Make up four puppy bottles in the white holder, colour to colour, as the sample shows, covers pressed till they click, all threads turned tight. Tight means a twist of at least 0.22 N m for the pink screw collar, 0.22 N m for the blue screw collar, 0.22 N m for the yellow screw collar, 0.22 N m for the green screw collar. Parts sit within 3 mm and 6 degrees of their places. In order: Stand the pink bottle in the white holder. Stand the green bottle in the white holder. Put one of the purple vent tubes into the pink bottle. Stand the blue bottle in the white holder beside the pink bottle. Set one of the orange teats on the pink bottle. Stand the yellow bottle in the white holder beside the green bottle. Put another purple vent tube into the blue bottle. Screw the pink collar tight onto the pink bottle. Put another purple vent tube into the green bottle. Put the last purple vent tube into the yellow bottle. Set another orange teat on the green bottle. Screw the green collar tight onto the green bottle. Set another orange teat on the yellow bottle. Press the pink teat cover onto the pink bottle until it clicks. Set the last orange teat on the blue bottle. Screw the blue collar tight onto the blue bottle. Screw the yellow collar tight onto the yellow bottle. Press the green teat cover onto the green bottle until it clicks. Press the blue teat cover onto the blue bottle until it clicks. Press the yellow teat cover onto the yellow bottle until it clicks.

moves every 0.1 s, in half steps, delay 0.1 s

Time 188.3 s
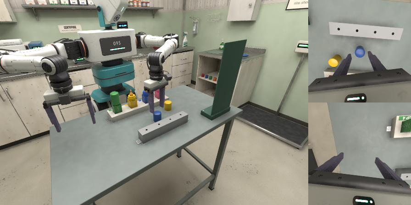C529 R412598376500600500593500537128e340531397 L500604417500600500431500427067e525529487

hold
hold
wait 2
L500512498
L500526496
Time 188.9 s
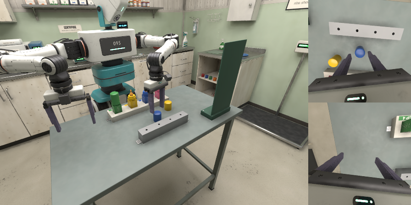C529 R412598376500600500593500537128e340531397 L500605417500600500431500427067e525529487

L498536496
L498540498
L500538500
L500528500
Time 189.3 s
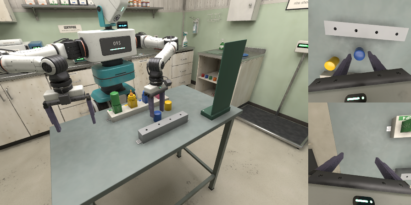C529 R412598376500600500593500537128e340531397 L499613416500600500431500427067e524533486

L500516500
L500506500
hold
L500500500500500500460
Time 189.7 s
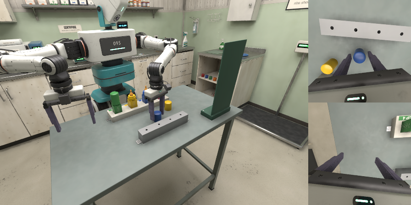C529 R412598376500600500593500537128e340531397 L500616416500600500431500427067e524535486

L500500500500500500460
L500500500500500500460
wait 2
L500500500500500500460
L500500500500500500490
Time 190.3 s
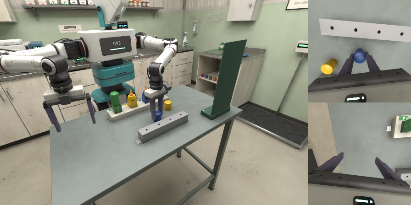C529 R412598376500600500593500537128e340531397 L500616416500600500431500427043e524535486

L500500500500500500490
L500500500500500500490
L500500500500500500490
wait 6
L498472506
Re498500500 L495442514e513462511
L487424529e521452521
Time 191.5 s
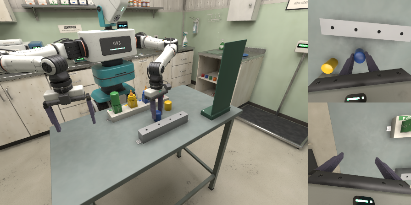C529 R412598376500600500593500537128e340531397 L499612417500600500431500427042e525531487

L482422547e525450529
L477422557
L475424561
L475426561
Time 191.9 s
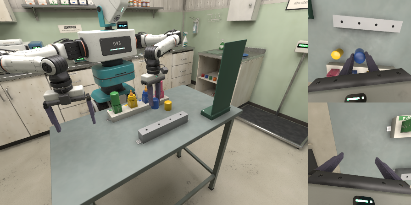C529 R412598376500600500593500537128e340531397 L495595427501600499431500427042e531520495

L475428563
L473430565
L473434569
L471448571
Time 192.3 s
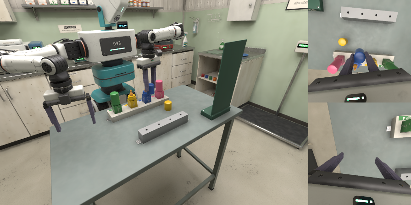C529 R412598376500600500593500537128e340531397 L489579441501600499431500427042e535512503

L471470571
L477514557
L484552539
L491562518e508526500
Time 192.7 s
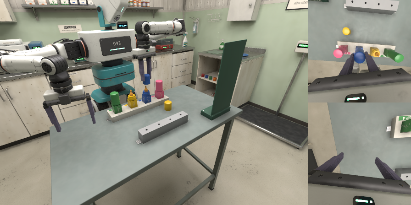C529 R412598376500600500593500537128e340531397 L484577455501600500431500427042e538512507

L496550506e506518500
L500530502
L500514500
hold
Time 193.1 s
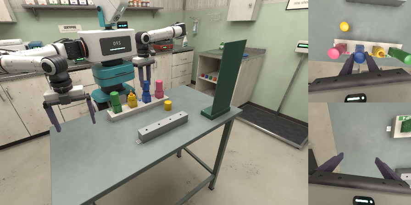C529 R412598376500600500593500537128e340531397 L483586456500600500431500427044e538515507

L500502500
hold
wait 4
L500502500
L500504500500502500500
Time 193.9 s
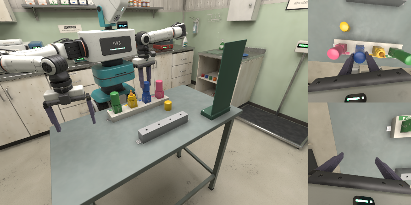C529 R412598376500600500593500537128e340531397 L483587456500600500431500427045e538515507

L500508500500514500500
L500510500500530500500
L500510500500536500500
L500506500500534500500
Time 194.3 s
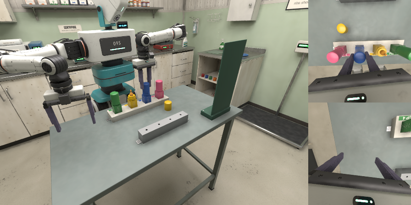C529 R412598376500600500593500537128e340531397 L483589456500600500419500441045e538517507

L500504500500522500500
hold
hold
hold
L500506500
